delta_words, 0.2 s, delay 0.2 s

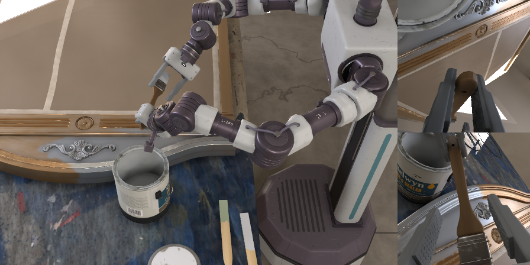R -103 1176 1149, -60 49 -63, -74 -63 21, 62. L -153 1198 1040, -44 71 55, -74 -63 22, 20. Camera 1462, 1 77 64, 100 -2 0

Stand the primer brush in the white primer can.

R right 51 up 40 away 68 tipaway 0 open 31 L left 19 up 27 near 52 tipnear 7 cw 2 tipleft 4 close 20
